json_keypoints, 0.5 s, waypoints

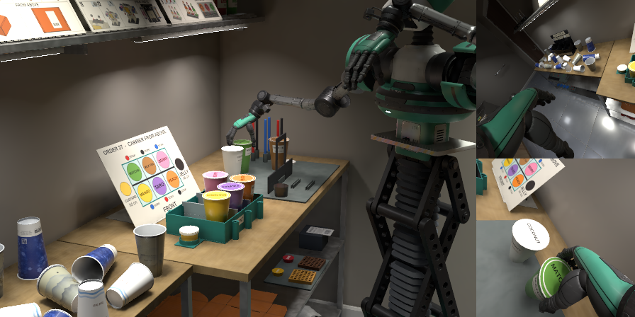R 158 -801 131, 1 0 -100, 92 -38 1, 82, tips 15 -3 125, 21 94 125, 4 94 125, -13 90 122, -28 92 108. L 412 179 530, 0 0 -100, -100 0 0, 96, tips 15 12 123, 21 -106 124, 4 -106 125, -13 -107 122, -28 -104 102. Base. Camera 1519 1323 754, -52 -82 -26, -84 54 -1
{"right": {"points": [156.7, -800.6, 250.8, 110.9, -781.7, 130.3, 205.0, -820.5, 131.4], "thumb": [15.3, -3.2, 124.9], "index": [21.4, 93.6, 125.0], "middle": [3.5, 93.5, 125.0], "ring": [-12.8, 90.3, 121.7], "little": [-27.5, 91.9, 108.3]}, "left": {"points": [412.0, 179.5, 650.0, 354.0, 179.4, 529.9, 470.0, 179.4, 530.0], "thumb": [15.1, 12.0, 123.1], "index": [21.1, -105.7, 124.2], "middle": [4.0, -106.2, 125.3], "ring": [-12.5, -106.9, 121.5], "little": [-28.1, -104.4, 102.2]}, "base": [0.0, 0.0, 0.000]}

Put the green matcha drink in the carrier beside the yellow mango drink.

{"right": {"points": [156.4, -801.2, 330.8, 117.6, -784.8, 210.3, 198.2, -817.4, 211.3], "thumb": [15.4, 22.9, 126.6], "index": [20.4, 76.6, 126.0], "middle": [4.5, 83.9, 125.2], "ring": [-11.9, 86.5, 121.7], "little": [-27.4, 92.0, 108.3]}, "left": {"points": [412.4, 178.7, 649.9, 354.3, 178.6, 530.0, 470.3, 178.6, 529.9]}, "base": [-0.4, -0.5, 0.001]}
